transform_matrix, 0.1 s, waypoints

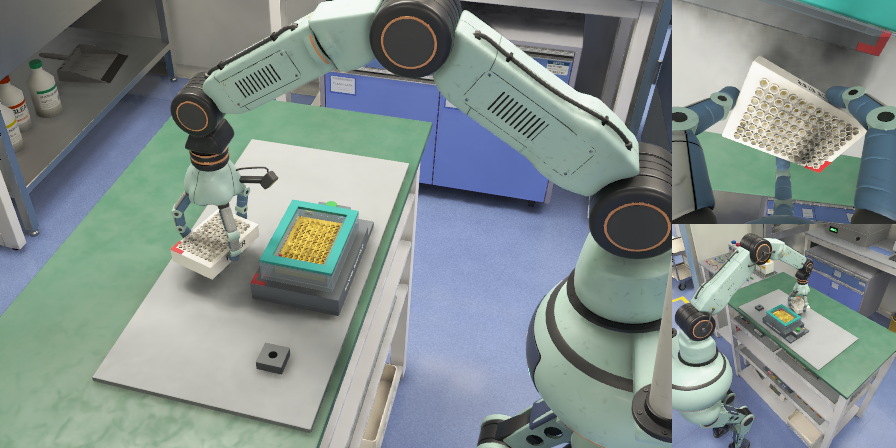R 594 -2 72, 0 0 -100, 29 96 0, 94, tips 0 -55 147, 48 26 146, -48 26 147. Base. Camera 137 881 901, 21 -74 -64, -96 -27 -1
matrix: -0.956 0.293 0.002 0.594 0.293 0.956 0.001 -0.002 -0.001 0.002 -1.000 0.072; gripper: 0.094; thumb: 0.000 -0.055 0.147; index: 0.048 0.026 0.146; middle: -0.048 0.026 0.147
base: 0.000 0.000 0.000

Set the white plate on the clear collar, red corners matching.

matrix: -0.956 0.293 0.002 0.581 0.293 0.956 0.002 -0.005 -0.002 0.002 -1.000 0.120; gripper: 0.079; thumb: 0.000 -0.045 0.147; index: 0.030 0.018 0.145; middle: -0.029 0.018 0.145
